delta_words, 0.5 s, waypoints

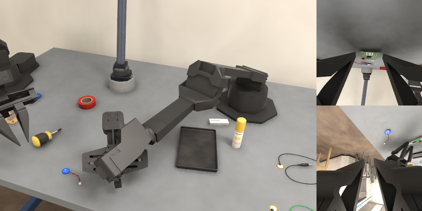R -313 421 480, 52 67 -53, 71 1 71, 18. L -100 524 519, -7 67 74, -100 0 -10, 52. Camera 1392, 1 56 83, 100 -1 0

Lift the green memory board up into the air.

R right 0 L down 2 near 1 tipaway 0 close 4
